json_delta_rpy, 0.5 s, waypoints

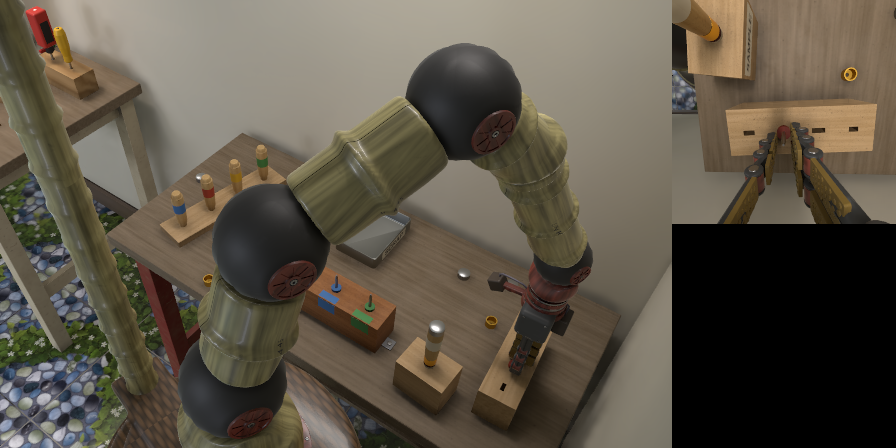R 523 -127 907, 0 0 -100, 95 30 0, 18. Camera -124 -368 1871, 46 53 -72, 76 -65 1

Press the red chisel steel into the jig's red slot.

{"arm": {"position": {"x": -0.1, "y": 0.0, "z": 0.1}, "rotation": {"roll": 0.0, "pitch": -0.1, "yaw": 0.0}, "grip": 0.00}}
